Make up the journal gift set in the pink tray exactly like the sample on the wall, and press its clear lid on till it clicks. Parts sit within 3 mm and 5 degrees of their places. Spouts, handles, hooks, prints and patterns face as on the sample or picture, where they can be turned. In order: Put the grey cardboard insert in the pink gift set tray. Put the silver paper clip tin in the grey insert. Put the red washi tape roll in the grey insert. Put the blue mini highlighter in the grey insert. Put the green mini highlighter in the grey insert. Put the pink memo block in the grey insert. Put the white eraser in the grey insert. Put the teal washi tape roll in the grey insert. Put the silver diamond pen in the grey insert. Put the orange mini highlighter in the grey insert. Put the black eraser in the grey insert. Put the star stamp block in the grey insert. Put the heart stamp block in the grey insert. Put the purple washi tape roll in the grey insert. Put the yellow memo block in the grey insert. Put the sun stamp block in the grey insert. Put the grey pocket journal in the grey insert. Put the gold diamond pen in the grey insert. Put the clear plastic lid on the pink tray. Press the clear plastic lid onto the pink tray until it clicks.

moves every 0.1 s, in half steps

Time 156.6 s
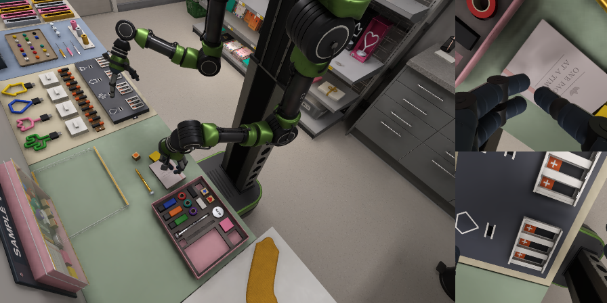C554 R414693466500600500545500589126t500425646i512574647m488574647e505659484 L481701370506600498405506529010t500515646i512487647m488487646e574658395

L485498515500576502500t500520500i500480500m500480500
L483498517500590502500t500512500
L485498517500598506500
L487498517497600512500m500498500
L491498516491598522500
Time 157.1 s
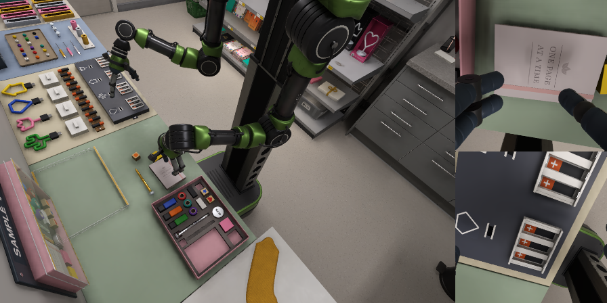C554 R413693466500600500545500589126t500425646i512574647m488574647e505659484 L477701373501600495438505578049t500534646i512467647m488467647e567659393

L493498516486594531500
L495498514480590541500
L495498514475588545500
L495494512469586544500
L493490512464586540500
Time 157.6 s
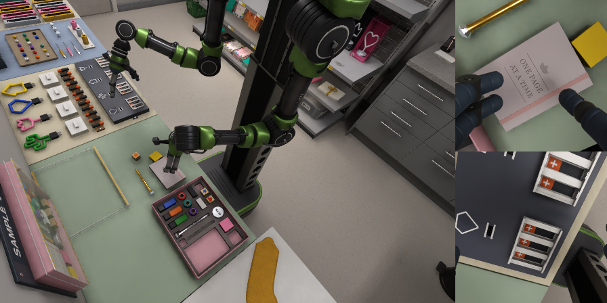C554 R414693466500600500545500589126t500425646i512574647m488574647e505659484 L475701376470595489495510599050t500534646i512467647m488467647e573659395

L493486512458586534500
L491484512454588528500
L493484512451588519500
L491482512449588513500
L491484512448586507500
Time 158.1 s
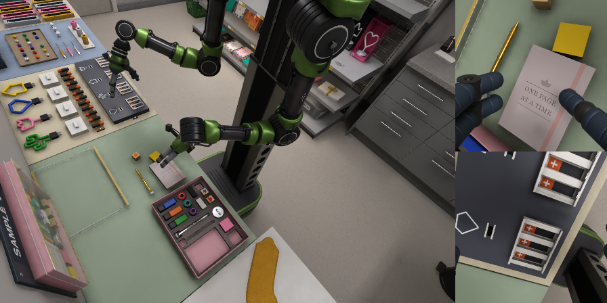C554 R414693466500600500545500589126t500425646i512574647m488574647e505659484 L473698378445583488547542577050t500534646i512467647m488467647e577658395

L491486512446586501500
L491490512444584497500
L491492512444584495500
L491496512444584493500
L491498512444584491500
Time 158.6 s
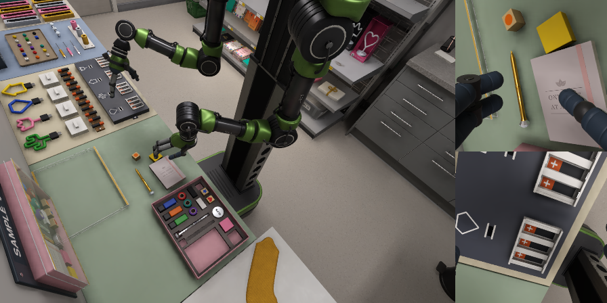C554 R414693466500600500545500589126t500425646i512574647m488574647e505659484 L470696380439579492577561517050t500534646i512467647m488467647e575658393

L489502511443584489500
L489504511443582487500
L489508511445584485500
L489512511447584483500
L489514511449584477500
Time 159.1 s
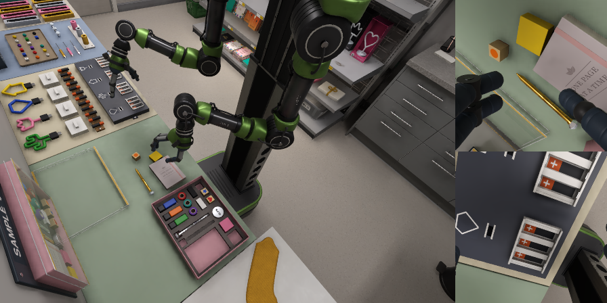C554 R414693466500600500545500589126t500425646i512574647m488574647e505659484 L468697382442581495574550455050t500534646i512467647m488467647e572659391

L489516511451584473500
L487516511456584465500
L487514511462584460500
L485510511469584452500
L485506511475584449500
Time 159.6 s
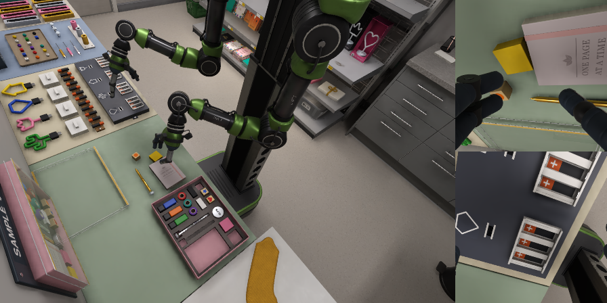C554 R414693466500600500545500589126t500425646i512574647m488574647e505659484 L465701385462592499533513407050t500534646i512467647m488467647e566659392

L485504511481584445500
L485506511487586447500
L485506513490588455500
L485510513492594465500
L485510515493598480500
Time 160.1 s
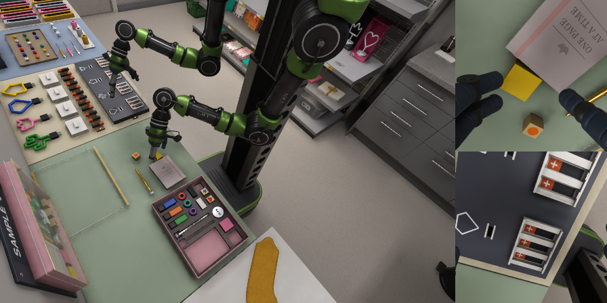C554 R413693466500600500545500589126t500425646i512574647m488574647e505659484 L462702388496600501475500403050t500534646i512467647m488467647e554658393

L485514517497592490500
L485516517498566498500
L485518515
L491514510500514502500
L496508506
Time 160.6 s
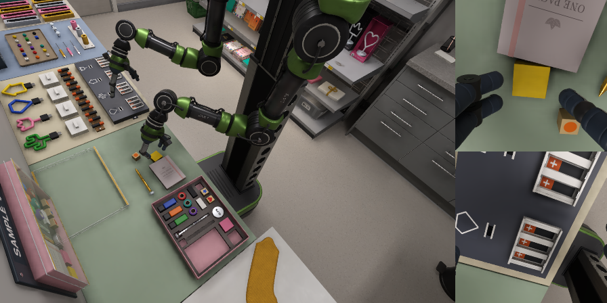C554 R414693466500600500545500589126t500425646i512574647m488574647e505659484 L459706391500600500437500423050t500534646i512467647m488467647e555658393

hold
hold
hold
hold
L502502500
L502512500
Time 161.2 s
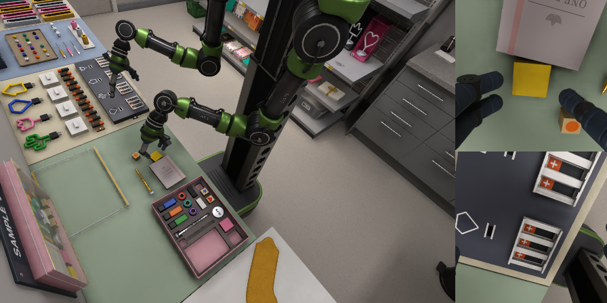C554 R414693466500600500545500589126t500425646i512574647m488574647e505659484 L459706391500600500436500423050t500534646i512467647m488467647e556658393

L502524500
L504534500
L504538500
L504536500
L502528500
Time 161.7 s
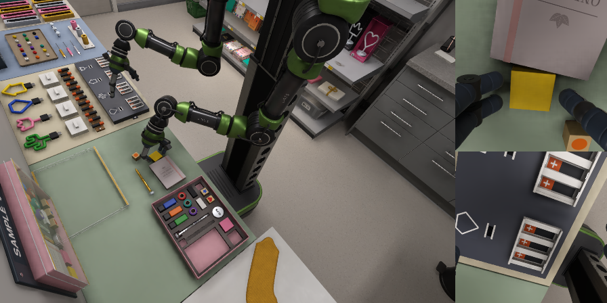C554 R414693466500600500545500589126t500425646i512574647m488574647e505659484 L459713391500600500436500423050t500534646i512467647m488467647e556659393

L502518500
hold
hold
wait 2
Lt500495500i500505500m500505500
hold
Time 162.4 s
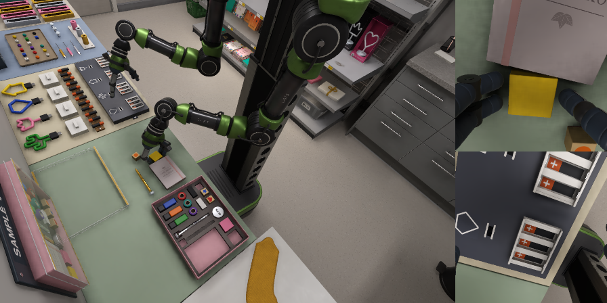C554 R414693466500600500545500589126t500425646i512574647m488574647e505659484 L459715391500600500436500423048t500533646i512468647m488468647e556659393

Lt500495500i500505500m500505500
Lt500495500i500505500m500505500
Lt500494500i500505500m500505500
Lt500499500i500505500m500505500
Lt500497499i500502499m500502499
Lt500493498i500504499m500504499
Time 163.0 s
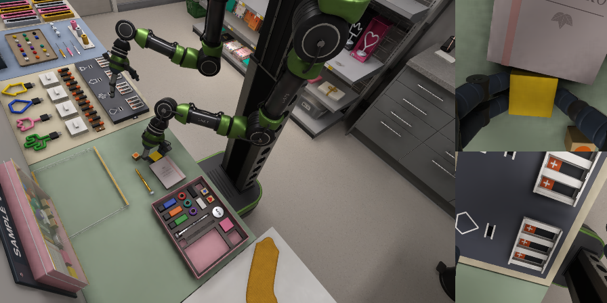C554 R414693466500600500545500589126t500425646i512574647m488574647e505659484 L459715391500600500436500423037t500528646i512474647m488474647e556659393

Lt500489497i500506498m500506498
hold
L502486500i500508498m500507498
L502466500
L508442492502486500500
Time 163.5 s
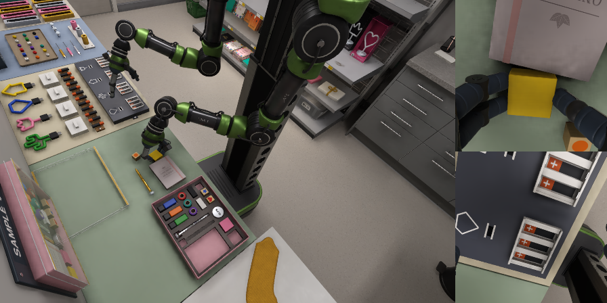C554 R414693466500600500545500589126t500425646i512574647m488574647e505659484 L459712391500600500436500423035t500526645i512474647m488474646e556659393

L521426481502458500500
L536430468504432502500
L550450457504412506500
L559472449505406516500
L561486447507404526500
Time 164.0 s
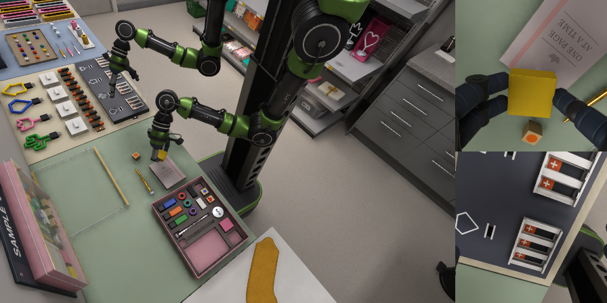C554 R413693466500600500545500589126t500425646i512574647m488574647e505659484 L467702384494600502482501402035t500526645i512474647m488474646e558659392

L559490451508406537500
L555492455510408543500
L552492459512410545500
L550492459516410545500
L548492461520410541500
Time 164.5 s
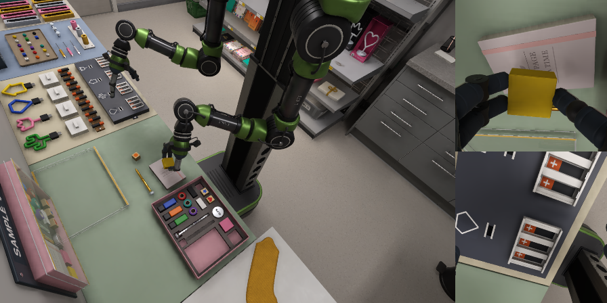C554 R414693466500600500545500589126t500425646i512574647m488574647e505659484 L477700374464593498543514411035t500526645i512474647m488474646e573659392

L548494459524410537500
L546496461528410532500
L546498461531408528500
L544498462535408524500
L542500462535408520500
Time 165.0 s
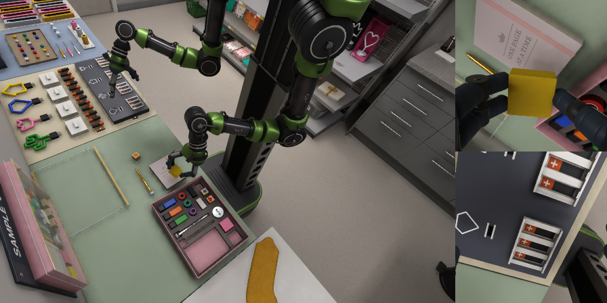C554 R414693466500600500545500589126t500425646i512574647m488574647e505659484 L485699366450586489581542458035t500526645i512474647m488474646e583657394

L540500462537410520500
L538500462537410518500
L538500462537410520500
L536500462537408520500
L536500462535408520500
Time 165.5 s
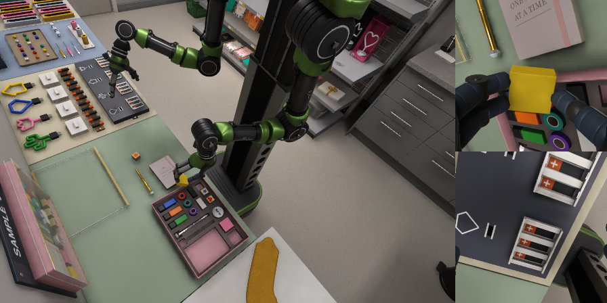C554 R414693466500600500545500589126t500425646i512574647m488574647e505659484 L492700358449583478579555525035t500526645i512474647m488474646e585656400

L534498460535408520500
L534500460535408520500
L532500460533408520500
L534500460533408520500
L534498460533408518500
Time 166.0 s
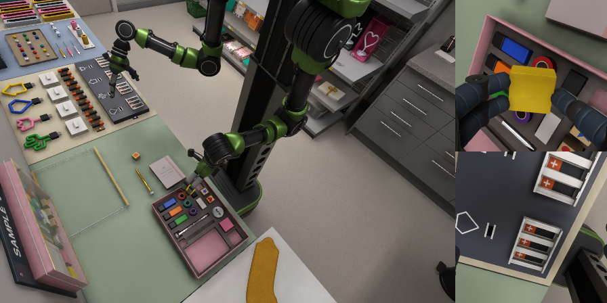C554 R414693466500600500545500589126t500425646i512574647m488574647e505659484 L499700349456583467537550578035t500526645i512474647m488474646e584656406

L536498460533408514500
L536498460533406512500
L538500460534406508500
L538502462534406504500
L540502462534406500500
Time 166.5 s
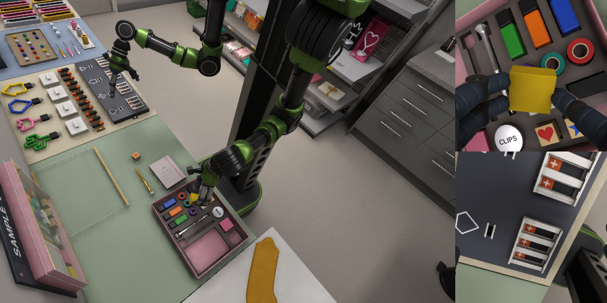C554 R414693466500600500545500589126t500425646i512574647m488574647e505659484 L506700341475590464475530592035t500526645i512474647m488474646e581656410

L540504462534406496500
L542504462535406492500
L544506464537406486500
L544506464535406484500
L546506465533404484500
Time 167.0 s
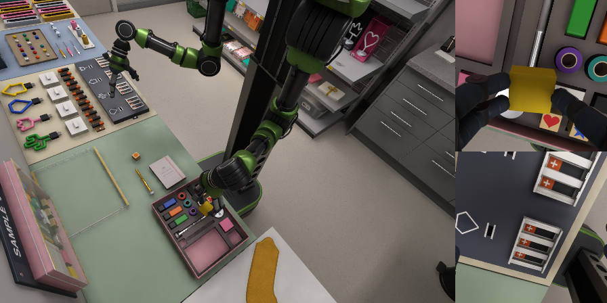C554 R414693466500600500545500589126t500425646i512574647m488574647e505659484 L515701333502598480423514563035t500526645i512474647m488474646e574657406

L548504463527402485500
L552502463521402487500
L556500461515400491500
L558500457508400492500
L561500453504398494500
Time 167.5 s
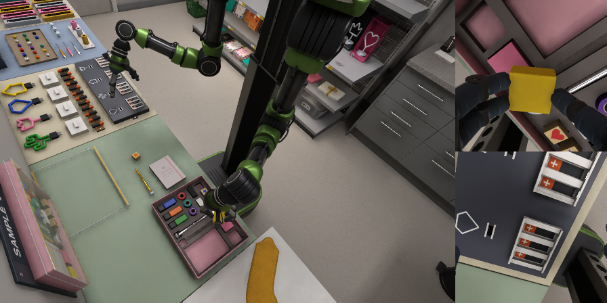C554 R414693466500600500545500589126t500425646i512574647m488574647e505659484 L526702325516599500401516500035t500526645i512474647m488474646e570658402

L563500447500398496500
L563502445500402496500
L563504443500412496500
L557508449500432498500
L546510459498458498500
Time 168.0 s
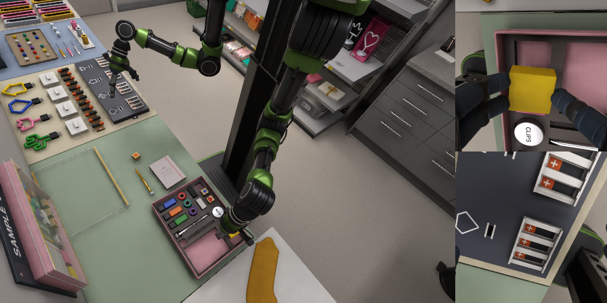C554 R414693466500600500545500589126t500425646i512574647m488574647e505659484 L537703315515598511418519446035t500526645i512474647m488474646e567659400

L534510474
hold
hold
L502498500500500500500
hold
hold
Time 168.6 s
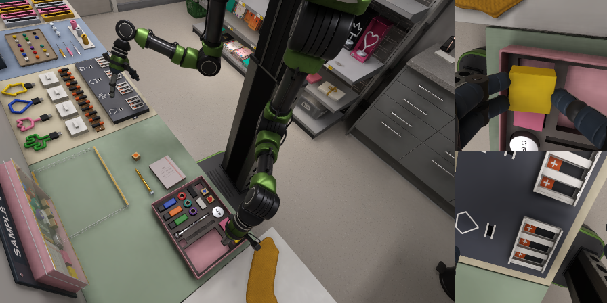C554 R414693466500600500545500589126t500425646i512574647m488574647e505659484 L541704311515598512423519439035t500526645i512474647m488474646e567659398

L500512504502500498500
L500524506502498496500
L500530506
L500530506502498498500
L500526504
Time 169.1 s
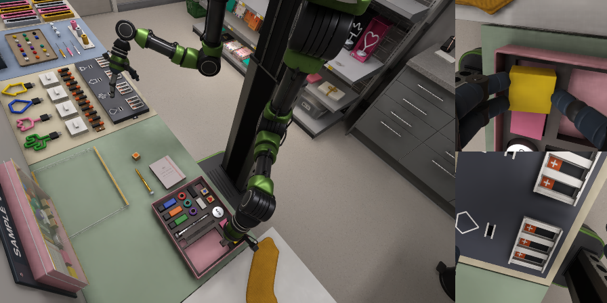C554 R414693466500600500545500589126t500425646i512574647m488574647e505659484 L540709312516598514424521439035t500526645i512474647m488474646e567659399

L500524502
hold
L500508500
hold
L500500500
hold
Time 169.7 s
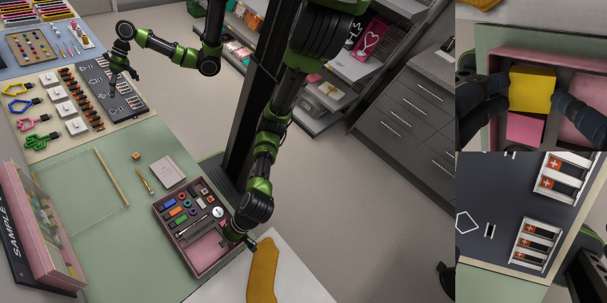C554 R414693466500600500545500589126t500425646i512574647m488574647e505659484 L540711312516598514424521439035t500526645i512474647m488474646e567659398

hold
Lt500496499i500504499m500504499
Lt500501500i500501500m500501500
Lt500502500i500499500m500499500
Lt500503500i500497500m500497500
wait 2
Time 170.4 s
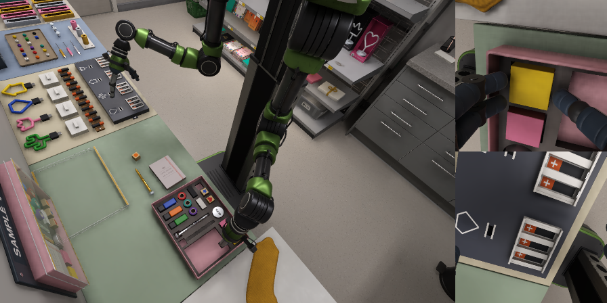C554 R414693466500600500545500589126t500425646i512574647m488574647e505659484 L540711312516598514424521439040t500528645i512471647m488471647e567659398

L502488502t500502500
L502466502
L489448511500516500500t500502500
L466442526498544500500
L446452543498572502500
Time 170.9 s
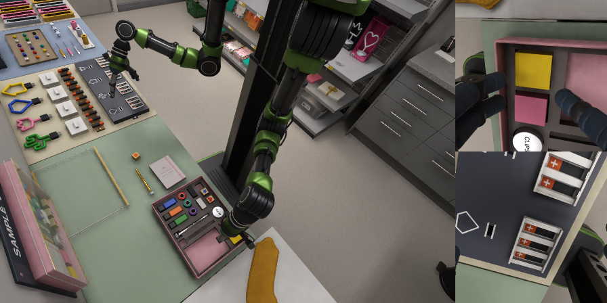C554 R414693466500600500545500589126t500425646i512574647m488574647e505659484 L537704314518598511417521449043t500530645i512470647m488470647e567659399

L433470554498590502500
L429486556498598504500
L431496556498602504500
L433498552496602506500
L439500551494602508500
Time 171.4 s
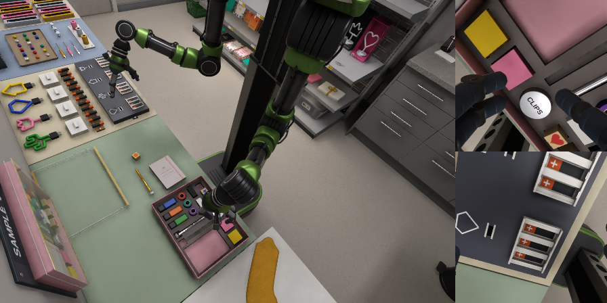C554 R414693466500600500545500589126t500425646i512574647m488574647e505659484 L524701324519598497402519507043t500531645i512470647m488470647e569658400

L443500547487602509500
L447500547481600513500
L451500545475598517500
L454498543471596518500
L456496542467594518500
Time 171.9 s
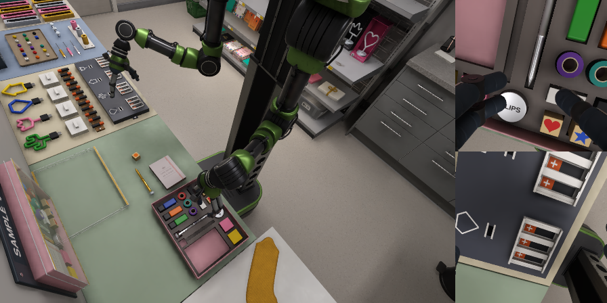C554 R414693466500600500545500589126t500425646i512574647m488574647e505659484 L512701334498596473432519571043t500531645i512470647m488470647e574658405

L456494538465594516500
L458492538463594512500
L458492538463596508500
L458490538464596504500
L458490536464594500500
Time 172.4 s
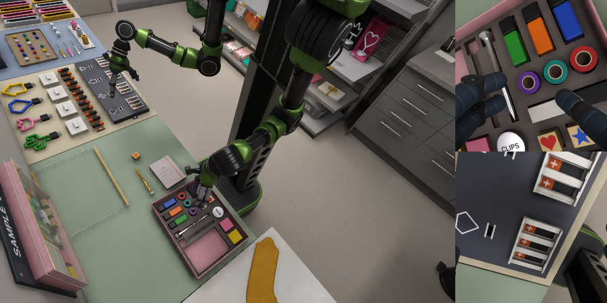C554 R414693466500600500545500589126t500425646i512574647m488574647e505659484 L503700340471587461481535592043t500531645i512470647m488470647e581656409

L458490536464594498500
L458490534464594494500
L456490534466594490500
L456490534467594484500
L454492533465592482500
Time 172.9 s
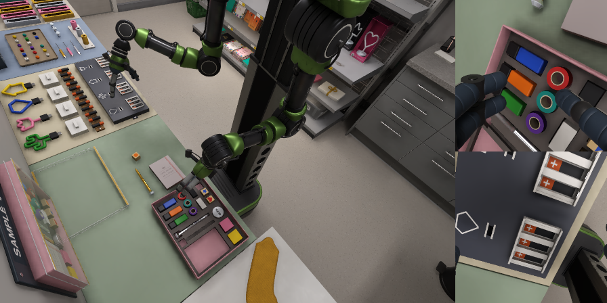C554 R414693466500600500545500589126t500425646i512574647m488574647e505659484 L493698348449580468546557569043t500531645i512470647m488470647e582656405

L456494536465592480500
L454496535465592478500
L456498536465592478500
L454500533463590478500
L454502533463590478500
